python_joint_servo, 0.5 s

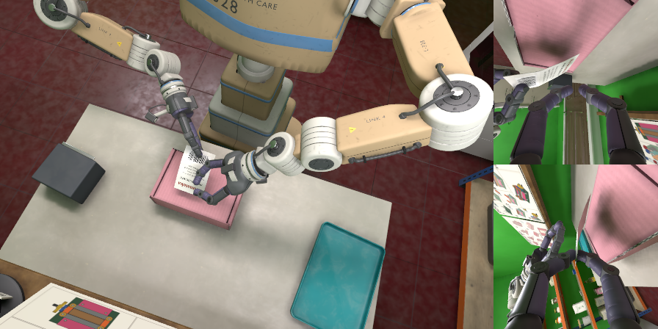R joints 63 33 -114 122 38 -38 -118, 404 3 156, 65 72 -25, -34 -3 -94, 0, tips 0 -6 146, 0 6 146. L joints 105 30 -121 104 -17 -5 12, 484 45 168, 36 -65 -67, 87 49 0, 8, tips 0 13 146, 0 -12 147. Torso joints 480. Base. Camera 650 189 854, -35 -9 -93, -39 92 6
right.servo_j([1.101, 0.575, -1.995, 2.132, 0.658, -0.664, -2.056])
right.gripper.move(0.000)
right.move_thumb(0.000, -0.006, 0.146)
right.move_index(0.000, 0.006, 0.146)
left.servo_j([1.829, 0.519, -2.115, 1.814, -0.289, -0.082, 0.206])
left.gripper.move(0.008)
left.move_thumb(0.000, 0.013, 0.146)
left.move_index(0.000, -0.012, 0.147)
torso.move(0.480)
base.move(0.000, 0.000, 0.000)

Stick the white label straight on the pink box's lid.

right.servo_j([1.101, 0.582, -1.997, 2.132, 0.658, -0.655, -2.054])
right.move_thumb(0.000, 0.002, 0.142)
right.move_index(0.000, -0.006, 0.141)
left.move_thumb(0.000, 0.013, 0.147)
